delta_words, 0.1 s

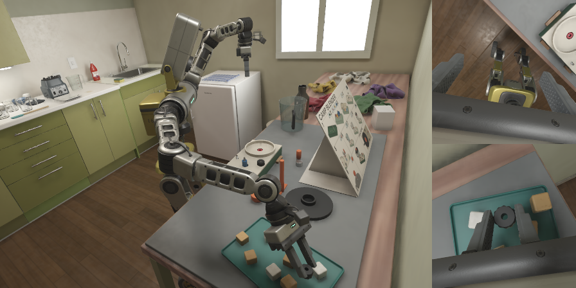R 153 566 385, 34 79 -51, -76 -9 -64, 31. L 122 278 1248, 0 100 0, -10 0 -99, 110. Base. Camera 1589, -5 47 88, 99 12 0

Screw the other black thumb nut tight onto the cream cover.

R left 13 up 20 away 49 tipnear 1 ccw 15 tipleft 14 close 31 L right 0 B500500500
